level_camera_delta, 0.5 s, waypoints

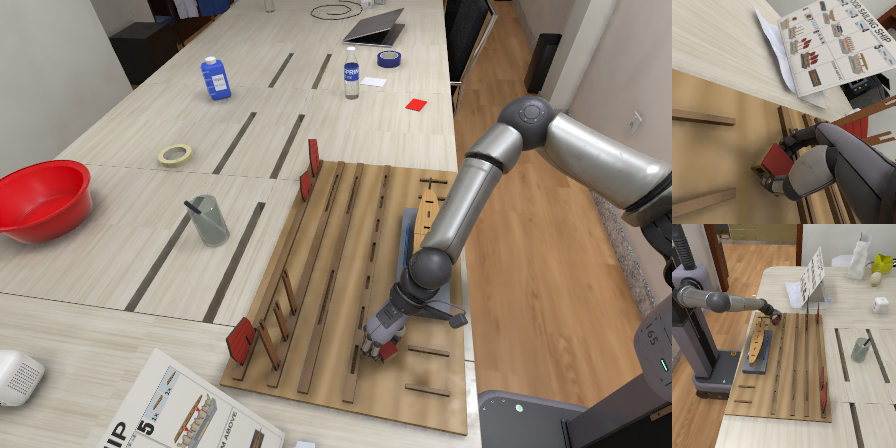R 60 676 303, 0 100 1, -86 1 -52, 27, tips 13 18 104, 20 58 105, 5 58 105, -8 34 53. Base. Camera 711, -4 73 69, 100 5 0

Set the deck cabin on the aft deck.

R500485500499500501485t501510498i500495499m499495499r500500495 B500500500
